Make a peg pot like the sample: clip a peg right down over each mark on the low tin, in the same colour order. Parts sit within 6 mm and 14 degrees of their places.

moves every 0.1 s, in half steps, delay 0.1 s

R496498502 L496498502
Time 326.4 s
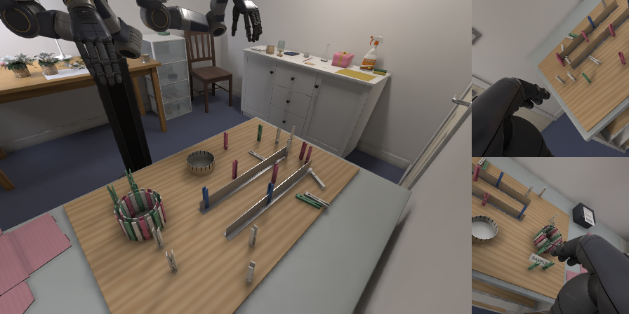C538 R419546396500600500556500417096t515488623i521606624m504606625r487607622l472604602e400543474 L506535486500600500444500583096t515512623i521394624m504394625r487393622l472396602e474534563

Lm500502500
Li498500500m500519499r500511501l500502501
Li496500500m500544485r500542494l502524507
Li495500500m501554462r502563467l506554496
Lm502539457r503549448l507560468
Li498500500m502516471r502521458l504536455
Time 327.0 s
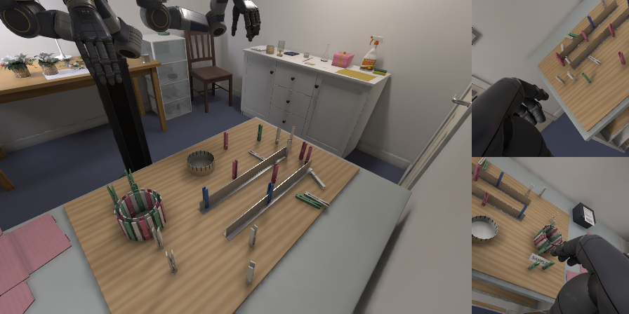C538 R419546396500600500556500417096t515488623i521606624m504606625r487607622l472604602e400543474 L506535486500600500444500583076t515512623i517395624m505448598r489452601l476440605e474534563

Lm501503488l501510466
Lm500501494l500499487
R497500499 Lm500500495r500500498l501500497
Rm500498500 Lm500500497r500500498l501500498
Ri498500500m500481499r500489501l500498501 Lr500500498
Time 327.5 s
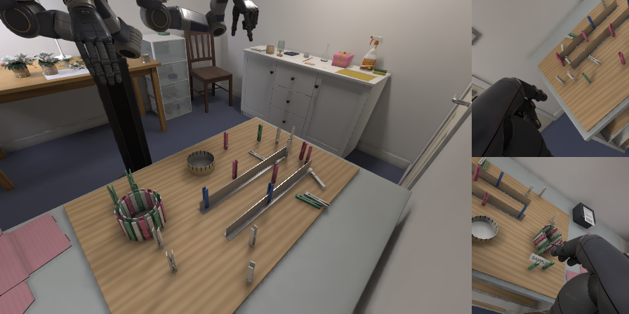C538 R419546396500600500556500417096t515488623i521606624m504606625r487607622l472604602e400543474 L506535486500600500444500583072t515512623i515394624m506456575r490461570l479462563e474534563

Ri496500500m500456485r500458494l502476507 Lr500500498
Ri495500500m502446462r502437467l506446496 Ll500500499
Rm502461457r503451448l507440468 Lr500499499
Ri498500500m502484471l505464455 Lr500499499l500499499
Rl501490466
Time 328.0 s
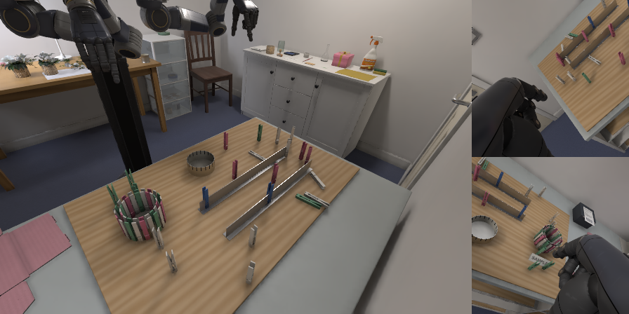C538 R419546396500600500556500417073t515488623i516604624m506547590r489542589l477548596e400543474 L506535486500600500444500583072t515512623i515394624m506456574r490461567l479462561e474534563

Rm500499494l500501485
Rm500500495r500500498l500501496
Rr500501496l500501497 B503501499
Rr500501496 B511503496
B522506491
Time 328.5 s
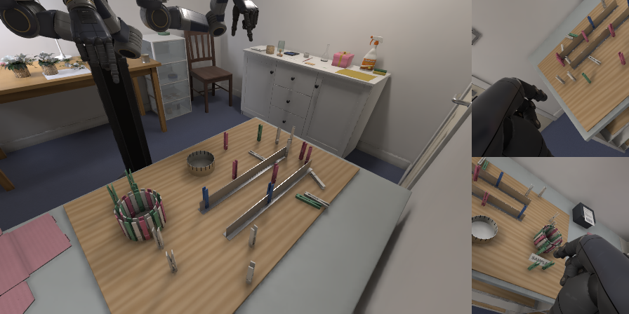C538 R419546396500600500556500417072t515488623i515606624m506544575r490539569l479539561e400543474 L506535486500600500444500583072t515512623i515394624m506456574r490460566l479461560e474534563

B533510487
B541512483
B547513481
B552514479
B554515479
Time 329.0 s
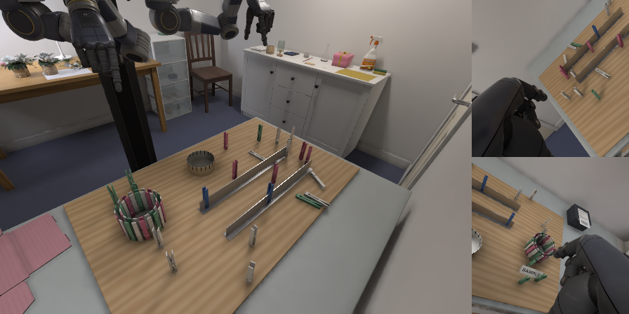C538 R428546380500600500552500414072t515488623i515606624m506544574r490540566l478539559e413543459 L520535465500600500448500586072t515512623i515394624m506456574r490460566l479461560e492534544

B552515479
B549514480
B544512482
B537510485
L493496503 B527508488
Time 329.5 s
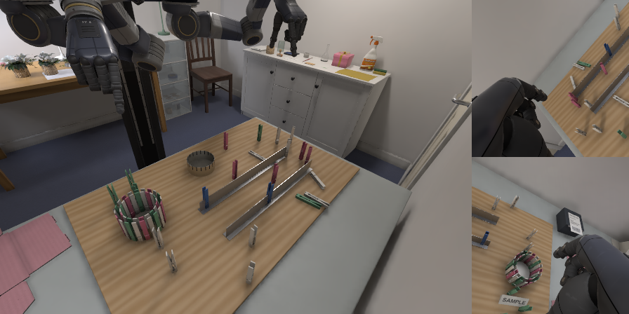C538 R440546355500600500545500411072t515488623i515606624m506544574r490540566l478539559e431543436 L539535433500600500455499589072t515512623i515394624m506456574r490460566l479461560e517534515

B517505493
B507502497
hold
hold
hold
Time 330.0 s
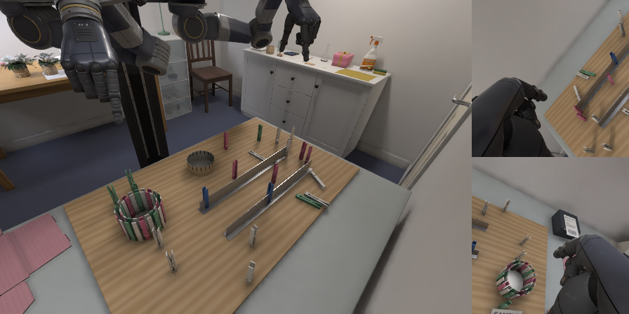C538 R443546348500600500543500410072t515488623i515606624m506544574r490540566l478539559e436543429 L543535424500600500457500590072t515512623i515394624m506456574r490460566l479461560e523534505

hold
hold
hold
R495498504
hold
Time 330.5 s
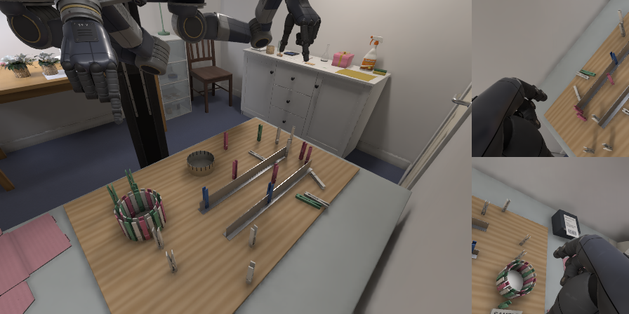C538 R443546348500600500543500410072t515488623i515606624m506544574r490540566l478539559e436543429 L543535424500600500457500590072t515512623i515394624m506456574r490460566l479461560e524534505

hold
hold
R501498497500498500500
R506490493496494500500
R512480486490490498500e500502485
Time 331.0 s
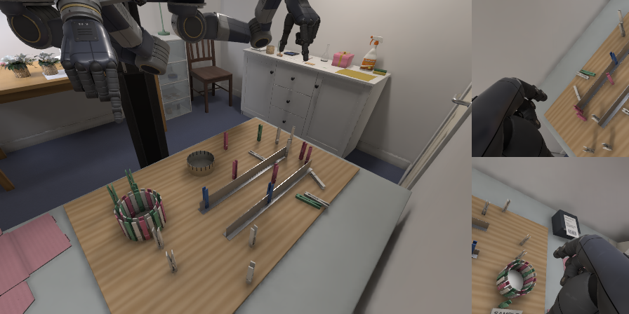C538 R443546348500600500543500410072t515488623i515606624m506544574r490540566l478539559e436543429 L543535424500600500457500590072t515512623i515394624m506456574r490460566l479461560e524534505

R519470479485486495500e500504474
R528460473483480496500e500506470
R534452468477474497500e499502461
R540444466472470496500e498502453
R543440464470466500500e495504448
